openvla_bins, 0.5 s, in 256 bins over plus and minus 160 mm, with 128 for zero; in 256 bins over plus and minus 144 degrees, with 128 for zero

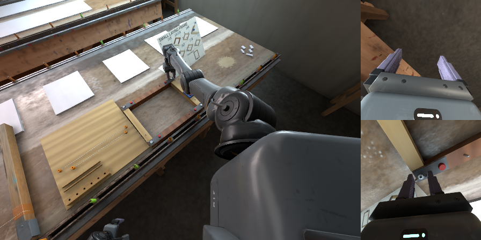R -69 -322 1010, 0 49 87, -92 35 -19, 36. L -316 569 678, 0 50 87, -12 86 -49, 94. Base. Head -83 60. Camera 1564, 0 -50 -87

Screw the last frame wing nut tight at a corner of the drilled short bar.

128 129 128 128 100 78 0 128 128 128 128 128 128 255 128 128 128 128 128
